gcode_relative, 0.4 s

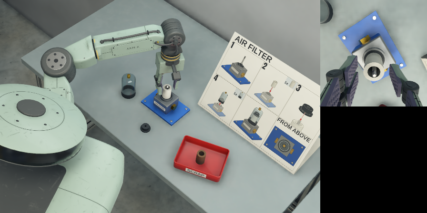R 741 -139 965, 0 0 -100, 55 -84 0, 46. Base. Camera -441 -416 2341, 61 15 -78, 31 -95 6

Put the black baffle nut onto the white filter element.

G91 G1 X-26.5 Y8.2 Z26.1 A-0.1 B0.0 C8.8 S46.4
